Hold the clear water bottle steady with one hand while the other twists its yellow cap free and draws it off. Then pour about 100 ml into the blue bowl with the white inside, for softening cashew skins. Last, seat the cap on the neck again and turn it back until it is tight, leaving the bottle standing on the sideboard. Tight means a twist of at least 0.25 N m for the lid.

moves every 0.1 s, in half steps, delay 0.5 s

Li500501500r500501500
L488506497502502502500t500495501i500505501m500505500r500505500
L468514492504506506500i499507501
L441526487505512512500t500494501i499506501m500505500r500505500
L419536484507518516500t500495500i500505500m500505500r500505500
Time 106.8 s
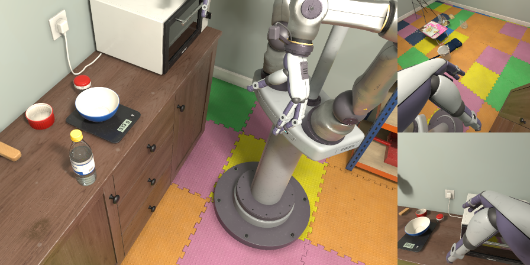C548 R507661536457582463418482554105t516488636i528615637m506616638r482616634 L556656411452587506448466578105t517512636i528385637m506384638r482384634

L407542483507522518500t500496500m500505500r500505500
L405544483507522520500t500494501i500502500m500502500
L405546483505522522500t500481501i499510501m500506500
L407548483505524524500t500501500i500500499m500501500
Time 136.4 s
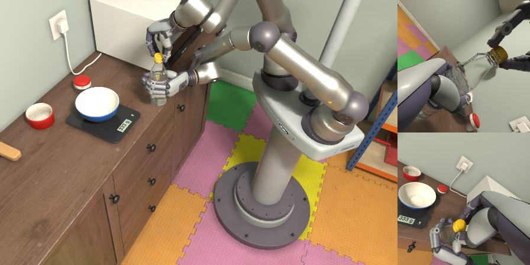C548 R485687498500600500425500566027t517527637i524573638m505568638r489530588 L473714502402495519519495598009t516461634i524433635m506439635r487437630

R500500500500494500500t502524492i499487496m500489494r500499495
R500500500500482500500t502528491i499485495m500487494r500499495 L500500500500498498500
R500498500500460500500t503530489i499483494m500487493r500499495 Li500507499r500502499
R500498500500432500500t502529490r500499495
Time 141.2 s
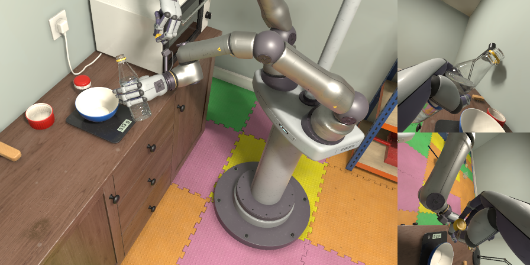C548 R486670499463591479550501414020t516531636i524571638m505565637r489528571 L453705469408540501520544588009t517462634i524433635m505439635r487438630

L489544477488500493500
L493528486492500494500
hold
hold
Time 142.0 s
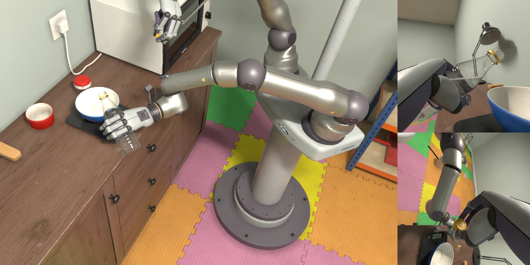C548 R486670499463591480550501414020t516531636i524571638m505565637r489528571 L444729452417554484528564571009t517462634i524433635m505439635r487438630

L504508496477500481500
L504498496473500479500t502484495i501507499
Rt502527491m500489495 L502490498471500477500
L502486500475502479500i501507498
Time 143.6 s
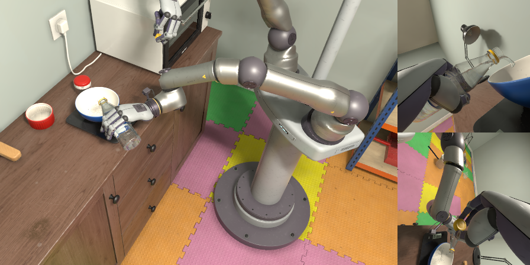C548 R486670499463591480550501414021t516531636i524571638m505565637r489528571 L446728450434565462548576545005t517459633i524433635m506442634r487434633

hold
hold
hold
hold
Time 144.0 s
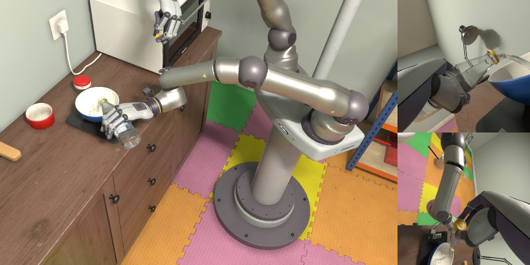C548 R486670499463591480550501414021t516531636i524571638m506565637r489528571 L446728450435565459550576542005t517459633i524433635m505442634r487434633

hold
hold
hold
hold
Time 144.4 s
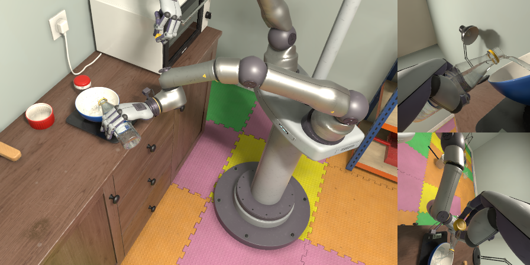C548 R486670499463591480550501414021t516531636i524571638m505565637r489528571 L446728450435565460550576542005t517459633i524433635m506442634r487434633

hold
hold
hold
hold
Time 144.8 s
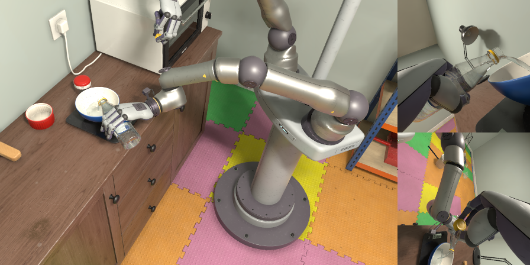C548 R486670499463591480550501414021t516531636i524571638m505565637r489528571 L446728450435565460550576542005t517459633i524433635m506442634r487434633

hold
hold
hold
hold
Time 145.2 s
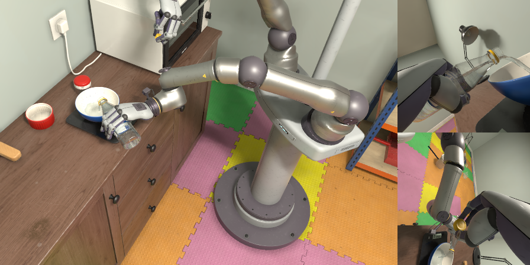C548 R486670499463591480550501414021t516531636i524571638m505565637r489528571 L446728450435565460550576542005t517459633i524433635m505442634r487434633

hold
hold
hold
Rt503528491i498481493m500490496
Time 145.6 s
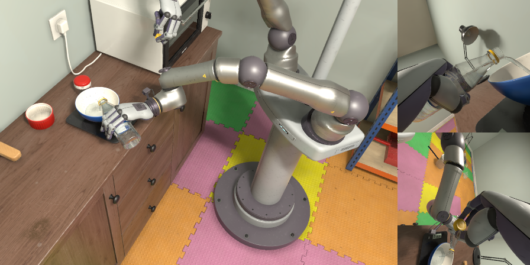C548 R486670499463591480550501414021t516531636i524571638m505565637r489528571 L446728450435565460550576542005t517459633i524433635m505442634r487434633

hold
hold
hold
hold
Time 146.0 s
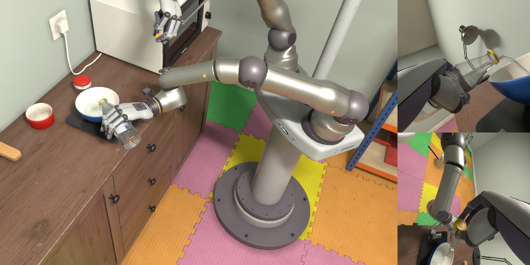C548 R486670499463591480550501414021t516531636i524571638m505565637r489528571 L446728450435565460550576542005t517459633i524433635m506442634r487434633

hold
hold
hold
hold
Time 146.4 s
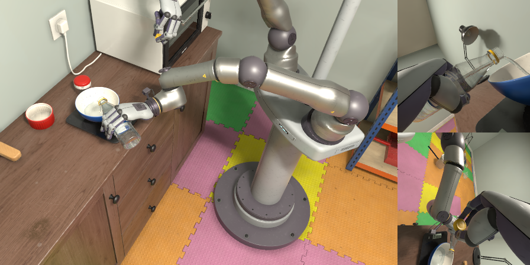C548 R486670499463591480550501414021t517531637i524571638m506565638r489528571 L446728450435565460550576542005t517459633i524433635m505442634r487434633

hold
L500500500502500500500
L500504502510500508500
L498508504519500513500
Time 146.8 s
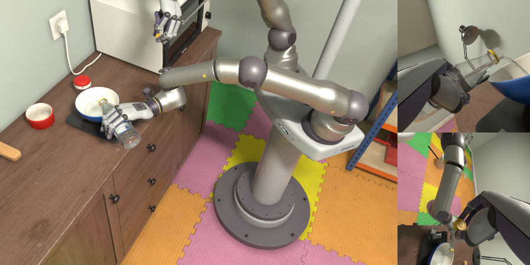C548 R486670499463591480550501414021t517531637i524571638m506565638r489528571 L446728450435565460550576542005t517459633i524433635m505442634r487434633

L498508502519500513500
L500506500514498509500
L500508500517498511500
L500510502521500515500
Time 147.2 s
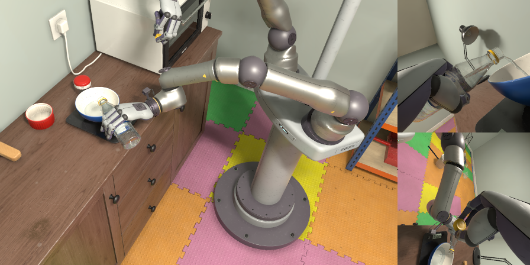C548 R486670499463591480550501414021t517531637i524571638m505565638r489528571 L446728450435565461549576543005t517459633i524433635m505442634r487434633

L500506504525500519500
L500494506527500519500
L503472514525500517500
L509450522525500517500
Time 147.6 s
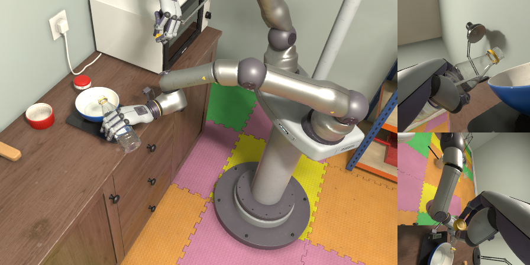C548 R486670499463591480550501414021t517531637i524571638m506565638r489528571 L446729450429563468541574554005t517459633i524433635m505442634r487434633

L516432533525500515500
L522424541525502515500
L526426549525502515500
L529434551527502515500
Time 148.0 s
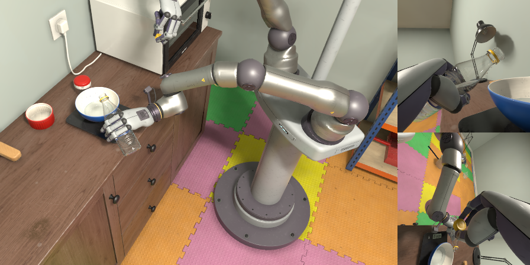C548 R486670499463591480550501414021t517531637i524571638m505565638r489528571 L445730452421558479533568565005t517459633i524433635m505442634r487434633

L531444553529502517500
L531454553529502517500
L531464555527502517500
L531474555527502517500
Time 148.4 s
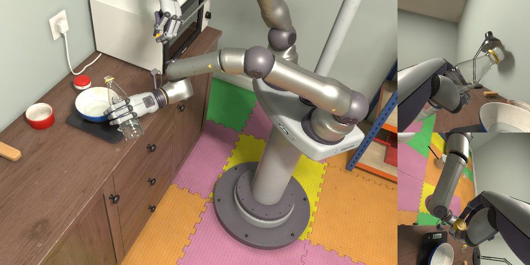C548 R486670499464591480550501414021t517531637i524571638m506565638r489528571 L449715460413549491524557579005t516459633i524433635m506442634r487434633

L531484551529502517500
L531492553529504519500
R500502498502500498500 L531502553527504519500
R498504498506500494500 L531514553527504517500
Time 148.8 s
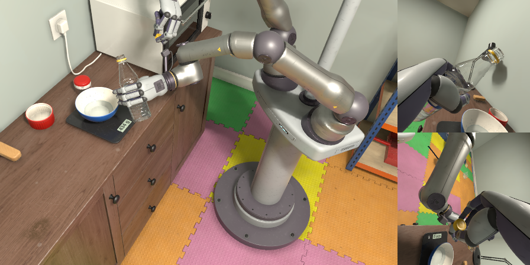C548 R486670499464591480550501414021t517531637i524571638m506565638r489528571 L455703472408538502519541589005t516459633i524433635m505442634r487434633

R498510498507500486500 L533526550527502517500
R496516498511500477500 L533536552527502519500
R494518498515500473500 L531548551527504519500
R494522496517500471500t503530489i498479492m500489495 L528556545525504517500
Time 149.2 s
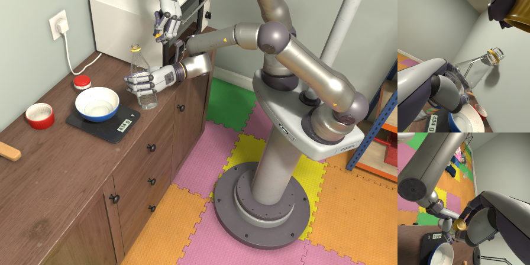C548 R486670499464591480550501414021t517531637i524571638m505565638r489528571 L462699484403523511516523596005t516459633i524433635m506442634r487434633

R496524496517500471500t503529490i498480492 L522546531517502511500
R496528496515500473500t503532488i498478491m500488494 L515532521510502508500
R498526498511500479500t504536485i498476490m500486493 L506514510
R498526500507500486500t504540483i498474489m500484492 L500504504502500500500
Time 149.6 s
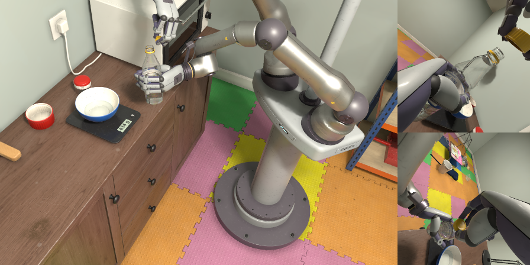C548 R485673499476596486551501414021t517531637i524571638m505565638r489528571 L469705496402506516517505598005t516459633i524433635m505442634r487434633

R500520500504500492500t503533487i498478491m500488494
R500512500t503527491i498480493m500491496 L500500500
R500504498t503528490m500492496
R500502498
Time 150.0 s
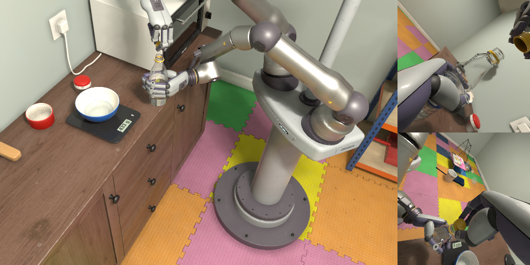C548 R485678499495600498551500414020t517531637i524571638m506564638r489528571 L473714502402496518519495598005t516459633i524433635m505442634r487434633

hold
hold
R498502498
R498506494
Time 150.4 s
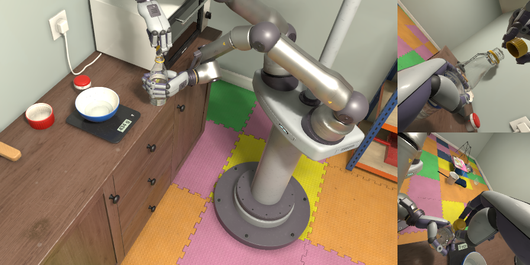C548 R485681499501600500551500414020t517530637i524571638m506564637r489528571 L473714502402496518518495598005t516459633i524433635m505442634r487434633

R498510490
R497514488t501527490
R496516492
R498516498
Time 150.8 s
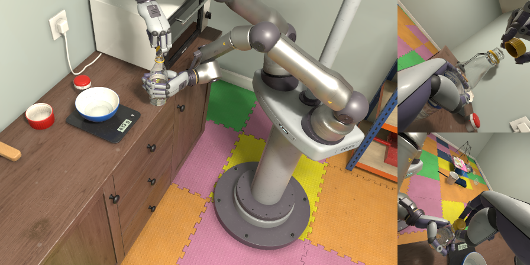C548 R485682499500600500551500414020t517531637i524571638m505565638r489528571 L473714502402496518518495598005t516459633i524433635m506442634r487434633

R500514500
R500510500
R498506500500508500500
R500502500500518500500
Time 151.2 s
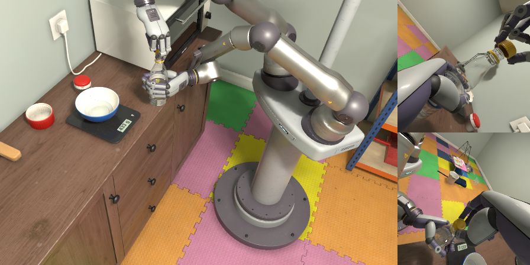C548 R485684497500600500551500414020t517531636i524571638m506565638r489528571 L473714502402496518518495598005t516459633i524433635m505442634r487434633

R500500500500528500500
R498500500500534500500
R498498502498536502500
R500498500498536502500
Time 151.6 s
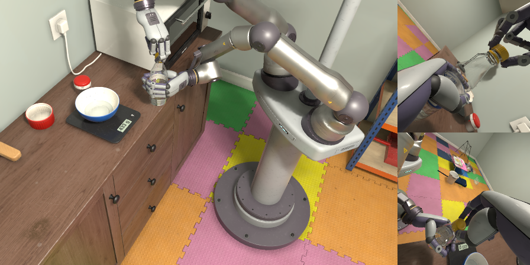C548 R485687497500600500551500414020t517531636i524571638m505565638r489528571 L473714502402496518518495598005t516459633i524433635m505442634r487434633

R500498500500534500500
R500500500500528500500
Rt504527491i498480492m500490495
R500500500498504500500
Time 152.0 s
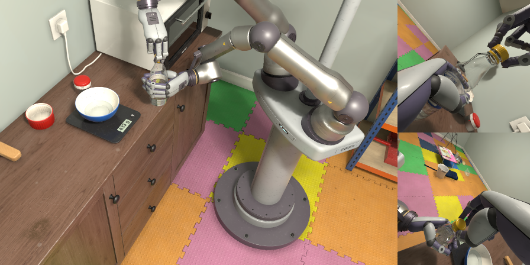C548 R484687497501600501530500405020t516531636i524571638m506565638r489528571 L473714502402496518519494598005t516459633i524433635m505442634r487434633

hold
Rt505529490i498479492
R500500500500504500500t504527491i498480492
R500500500500520500500m500491496
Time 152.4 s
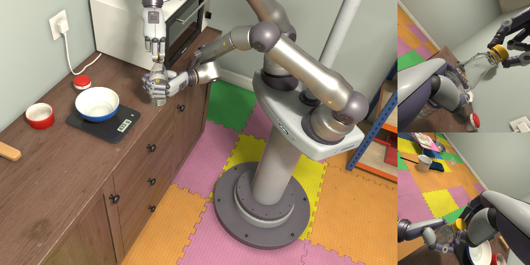C548 R484687497500600501508501400020t515531636i524571638m505565638r489528571 L473714502402496518519494598004t516459633i524433635m506442634r487434633

R498498500500540500500
R498498502500564500500t504529490i498479492m500490495
R500500502498582502500
R502498502498580502500t505533487i498477490m500488494
